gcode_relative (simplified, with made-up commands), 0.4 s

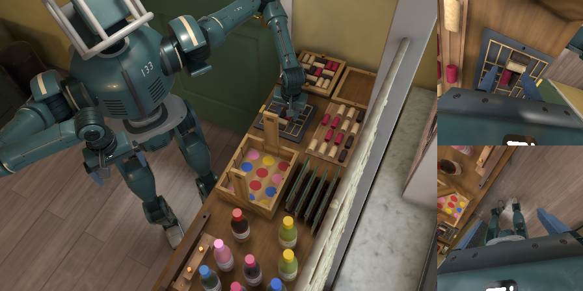R 333 -115 352, 0 0 -100, 0 -100 0, 110. L 203 465 65, -9 -5 -100, -71 -70 9, 51. Base. Camera 968 6 1221, -55 13 -82, 42 90 -13

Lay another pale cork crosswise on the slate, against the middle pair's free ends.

T2 G91 G1 X32.0 Y41.1 Z-0.3 A1.3 B-0.1 C16.9 S51.2
